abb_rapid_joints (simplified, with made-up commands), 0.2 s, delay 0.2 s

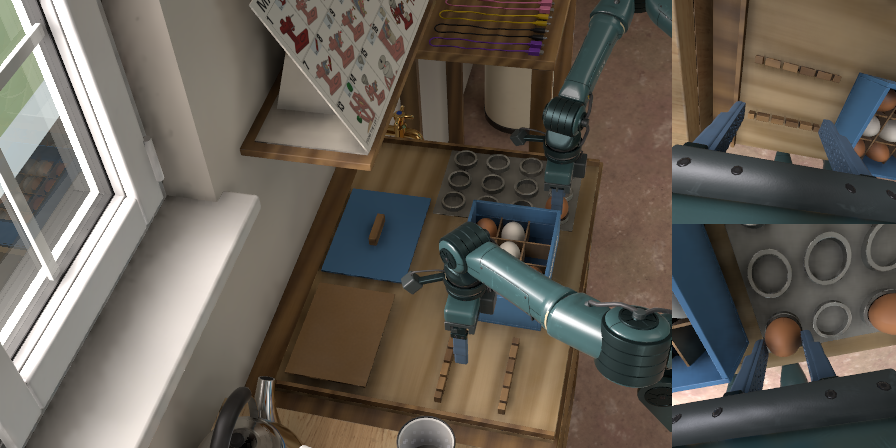R joints 111 57 -126 124 -90 69 -106, 368 -237 61, 0 0 -100, -19 -98 0, 39. L joints 106 27 -110 79 -74 80 -143, 539 144 140, 0 0 -100, -19 -98 0, 86. Torso joints 397. Base. Camera 513 1111 1428, 15 -68 -72, -99 -10 -11
T_ROB_R: MoveAbsJ [111.0,56.6,-125.6,123.8,-90.2,68.8,-105.5], v10, fine, tool0;
T_ROB_R: g_MoveTo 39.4;
T_ROB_L: MoveAbsJ [105.7,26.6,-110.3,78.7,-73.6,80.5,-142.8], v10, fine, tool0;
T_ROB_L: g_MoveTo 86.3;
Set_torso [397.0];
Set_base [0.0,0.0,0.0];

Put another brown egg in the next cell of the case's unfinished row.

T_ROB_R: MoveAbsJ [112.8,57.3,-124.3,124.1,-87.9,71.0,-106.3], v80, fine, tool0;
T_ROB_R: g_MoveTo 37.6;
T_ROB_L: MoveAbsJ [105.7,26.6,-110.3,78.7,-73.6,80.4,-142.8], v10, fine, tool0;
